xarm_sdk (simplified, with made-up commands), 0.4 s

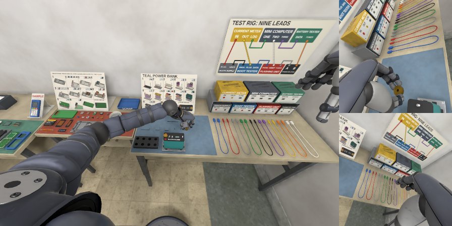R 444 -192 560, 0 0 -100, 100 0 0, 96, tips 15 -12 123, 21 106 124, 4 106 125, -13 107 122, -28 104 102. L 592 93 151, 0 0 -100, -77 64 0, 14, tips 14 -31 124, 23 -61 125, 6 -60 125, -11 -42 56, -22 -42 51. Base. Camera 126 28 740, 66 24 -71, 34 -94 0
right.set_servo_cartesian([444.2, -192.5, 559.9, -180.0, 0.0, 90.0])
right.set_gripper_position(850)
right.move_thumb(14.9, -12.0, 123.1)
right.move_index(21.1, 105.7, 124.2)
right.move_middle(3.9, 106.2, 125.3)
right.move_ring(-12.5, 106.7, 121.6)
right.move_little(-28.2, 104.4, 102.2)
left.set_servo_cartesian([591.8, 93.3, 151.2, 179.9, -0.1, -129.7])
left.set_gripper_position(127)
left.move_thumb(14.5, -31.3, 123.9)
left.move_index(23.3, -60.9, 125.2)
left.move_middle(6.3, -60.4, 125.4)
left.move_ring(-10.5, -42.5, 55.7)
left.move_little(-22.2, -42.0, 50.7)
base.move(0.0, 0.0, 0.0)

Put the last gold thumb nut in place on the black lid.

left.set_servo_cartesian([577.3, 96.7, 155.9, 180.1, 0.0, -113.0])
left.set_gripper_position(1)
left.move_thumb(15.1, -44.0, 120.0)
left.move_index(22.3, -55.2, 123.4)
left.move_middle(6.1, -53.3, 122.4)
left.move_ring(-10.7, -42.7, 55.5)
left.move_little(-21.8, -42.0, 50.6)
base.move(0.1, 0.1, 0.0)
